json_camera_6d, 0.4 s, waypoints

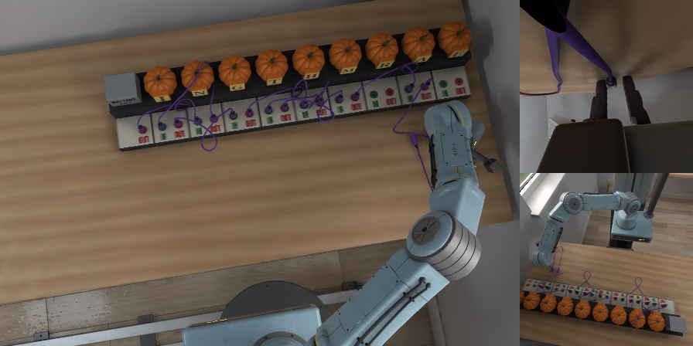R 508 -23 1204, 53 45 72, 54 -83 13, 22. Base. Camera 1200, 0 -15 -99
{"arm": {"position": [0.508, -0.023, 1.204], "rotation": [-0.658, -0.320, 0.681, 0.538, -0.833, 0.129], "gripper": 0.022}, "base": [0.000, 0.000, 0.000]}

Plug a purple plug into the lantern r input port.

{"arm": {"position": [0.508, -0.022, 1.207], "rotation": [-0.660, -0.320, 0.680, 0.538, -0.833, 0.130], "gripper": 0.001}, "base": [0.000, 0.000, 0.000]}
